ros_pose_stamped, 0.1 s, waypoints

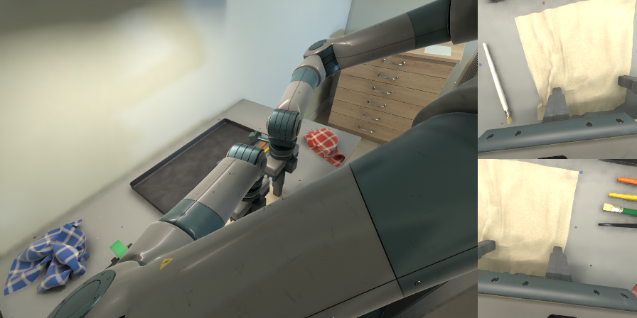R 410 94 793, 0 0 -100, -2 -100 0, 0. L 406 260 795, 0 0 -100, -1 -100 0, 0. Base. Camera 194 531 1378, 48 -56 -67, -79 -61 -5
right_pose: {position: {x: 0.4100, y: 0.0942, z: 0.7932}, orientation: {x: 1.000, y: -0.009, z: -0.002, w: 0.002}}
right_gripper: {position: 0.0000}
left_pose: {position: {x: 0.4062, y: 0.2596, z: 0.7952}, orientation: {x: -1.000, y: 0.007, z: 0.000, w: 0.001}}
left_gripper: {position: 0.0000}
base: {forward: 0.0000, left: 0.0000, turn_left: 0.000}

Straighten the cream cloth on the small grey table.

right_pose: {position: {x: 0.4095, y: 0.0944, z: 0.7908}, orientation: {x: 1.000, y: -0.009, z: -0.001, w: 0.002}}
left_pose: {position: {x: 0.4065, y: 0.2607, z: 0.7952}, orientation: {x: -1.000, y: 0.002, z: 0.000, w: -0.001}}
base: {forward: 0.0000, left: -0.0002, turn_left: 0.000}
